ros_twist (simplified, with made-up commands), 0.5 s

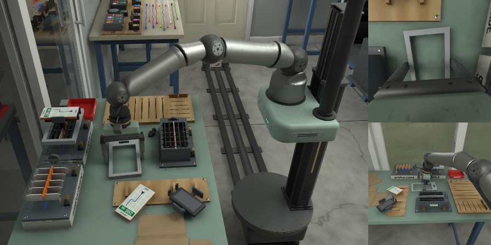R 692 340 866, -2 21 -98, 100 9 0, 110. Base. Camera 571 1276 1674, -7 -81 -58, -100 8 1

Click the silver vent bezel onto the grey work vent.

twist: {linear: {x: 0.000, y: 0.001, z: -0.001}, angular: {x: 0.00, y: 0.00, z: 0.00}}
gripper: {position: 0.092}
cmd_vel: {linear: {x: 0.000, y: 0.000}, angular: {z: 0.000}}
